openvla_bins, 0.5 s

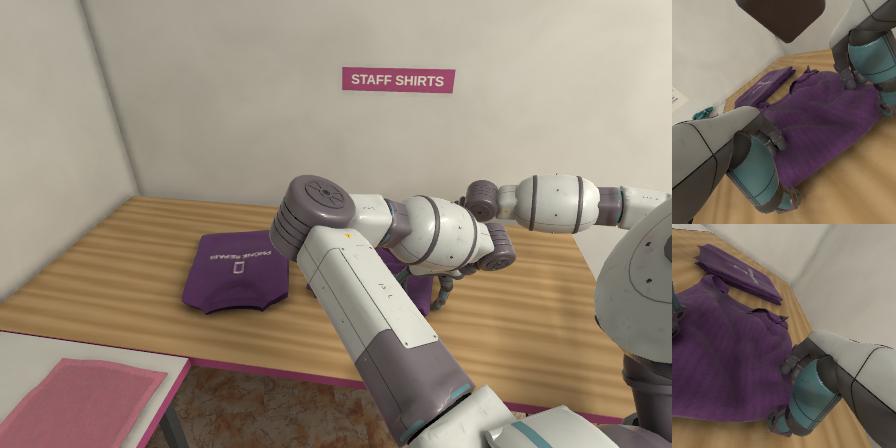R 250 82 1238, -7 79 61, -84 -38 39, 67, tips 21 14 153, 30 102 155, 6 102 155. L 218 189 1074, -9 82 56, 93 27 -24, 67, tips 21 -14 153, 30 -101 154, 6 -102 154. Base. Camera 1573, -2 -84 -54

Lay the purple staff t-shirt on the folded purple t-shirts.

128 132 130 125 130 125 145 128 128 128 128 128 128 128 129 128 128 131 130 126 130 125 146 128 128 128 128 128 128 128 128 128 128 128 128
